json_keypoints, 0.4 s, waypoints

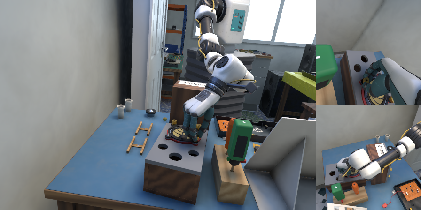R 539 -576 142, 0 0 -100, 4 -100 0, 9, tips 15 34 124, 24 59 125, 6 58 126, -10 43 56, -22 42 51. Base. Camera 986 -962 456, -82 45 -36, 46 89 7
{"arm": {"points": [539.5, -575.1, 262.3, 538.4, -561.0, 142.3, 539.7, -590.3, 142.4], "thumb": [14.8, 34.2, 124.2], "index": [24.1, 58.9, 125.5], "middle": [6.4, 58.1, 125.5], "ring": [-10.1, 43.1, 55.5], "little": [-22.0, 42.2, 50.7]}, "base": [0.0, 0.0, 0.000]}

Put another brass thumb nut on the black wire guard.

{"arm": {"points": [539.5, -574.7, 262.0, 534.8, -556.4, 142.0, 543.1, -593.9, 142.1], "thumb": [14.9, 29.8, 124.3], "index": [23.2, 63.9, 125.5], "middle": [6.4, 62.8, 125.5], "ring": [-10.4, 42.6, 55.7], "little": [-21.6, 42.1, 50.7]}, "base": [0.1, 0.0, 0.000]}
